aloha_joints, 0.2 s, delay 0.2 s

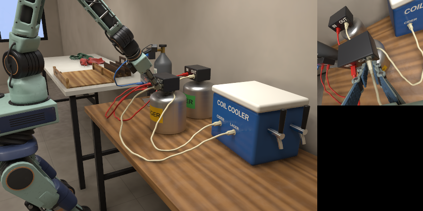R joints 65 17 35 127 65 20 100, 511 -169 242, 63 12 -76, -13 -95 -27, 17. Torso joints 355. Base. Camera -205 -1123 542, 58 75 -32, 79 -61 -1
[1.139, 0.299, 0.607, 2.224, 1.139, 0.343, 1.745, 0.12, 0.355, 0.000, 0.000, 0.000]

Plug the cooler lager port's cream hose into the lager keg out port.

[1.141, 0.297, 0.607, 2.226, 1.140, 0.344, 1.743, 0.22, 0.355, 0.000, 0.000, 0.000]
